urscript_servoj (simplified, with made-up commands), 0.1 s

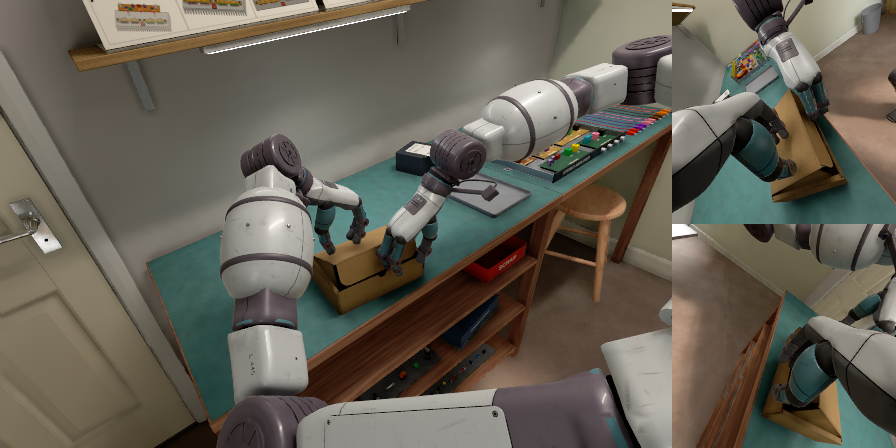R joints 114 37 -100 114 80 -42 -5, 617 61 887, 9 0 -100, 14 99 1, 41, tips 21 27 153, 30 89 155, 6 88 155. L joints 77 36 -34 95 86 -94 -49, 719 162 942, 1 1 -100, 3 100 1, 42, tips 22 -27 154, 30 -89 154, 6 -89 155. Torso joints 423. Base. Camera 159 499 1431, 72 -42 -56, -57 -82 -11
right: servoj([1.9943, 0.6513, -1.7432, 1.9874, 1.3947, -0.7349, -0.0844])
right: rq_move(166)
right: set_thumb([0.021, 0.027, 0.153])
right: set_index([0.030, 0.089, 0.155])
right: set_middle([0.006, 0.088, 0.155])
left: servoj([1.3466, 0.6314, -0.5980, 1.6587, 1.5057, -1.6427, -0.8571])
left: rq_move(165)
left: set_thumb([0.022, -0.027, 0.154])
left: set_index([0.030, -0.089, 0.154])
left: set_middle([0.006, -0.089, 0.155])
set_torso([0.423])
set_base([0.000, 0.000, 0.0000])

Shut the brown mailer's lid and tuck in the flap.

right: servoj([1.9966, 0.6490, -1.7614, 2.0415, 1.1979, -0.7483, 0.0333])
right: rq_move(160)
right: set_thumb([0.022, 0.026, 0.153])
right: set_middle([0.005, 0.093, 0.156])
left: servoj([1.3302, 0.6354, -0.5989, 1.6611, 1.5051, -1.6373, -0.8621])
left: set_index([0.030, -0.090, 0.155])
set_base([0.000, 0.000, 0.0001])
